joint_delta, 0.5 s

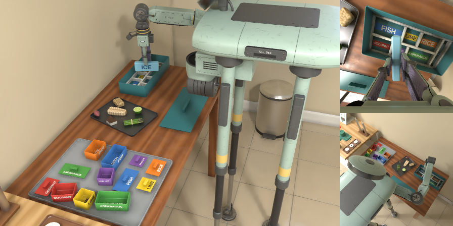R joints 90 104 -77 107 -72 98 3, 602 -258 144, 0 1 -100, 29 -96 -1, 22. Torso joints 565. Base. Camera -110 1132 961, 32 -74 -60, -93 -36 -5

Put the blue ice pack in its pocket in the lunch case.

R475498452282451511415494 B500500500
